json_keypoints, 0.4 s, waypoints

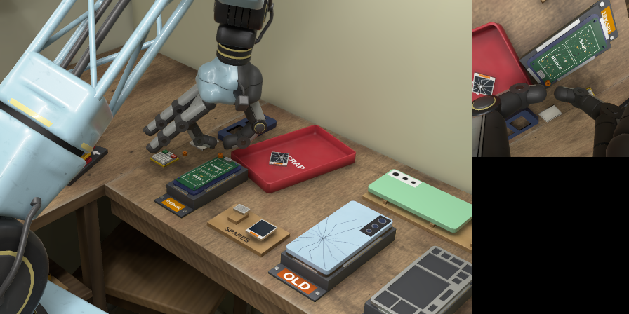R 727 166 56, -9 9 -99, -70 70 13, 10, tips 0 -18 158, 30 124 157, 0 15 160, -30 124 157. Camera -268 -545 806, 70 47 -53, 57 -82 2
{"arm": {"points": [737.5, 155.3, 175.2, 737.4, 156.1, 54.2, 716.4, 176.9, 58.1], "thumb": [0.0, -17.7, 157.5], "index": [30.3, 124.2, 157.2], "middle": [0.0, 15.4, 159.9], "ring": [-30.3, 124.3, 157.4]}}

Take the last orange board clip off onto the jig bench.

{"arm": {"points": [737.4, 152.4, 158.9, 737.1, 153.2, 38.0, 715.9, 173.6, 41.8], "thumb": [0.0, -17.4, 157.4], "index": [30.3, 124.3, 157.1], "middle": [0.0, 15.5, 159.8], "ring": [-30.3, 124.6, 157.2]}}
